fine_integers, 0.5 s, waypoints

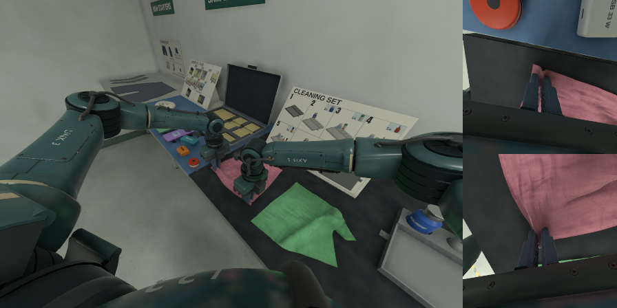R 426 84 14, 1 1 -100, 89 -46 1, 7. L 529 256 14, 0 1 -100, 86 -52 -1, 6. Base. Camera 108 30 476, 72 27 -64, 35 -94 0
42596,8352,1358,-26798,-16388,-173,653,52874,25650,1351,-27261,-15375,-79,610,0,0,0

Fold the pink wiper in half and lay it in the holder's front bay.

43019,8096,2307,-26840,-16396,-95,775,53130,25536,2155,-27203,-15349,-48,99,-3,-4,-1
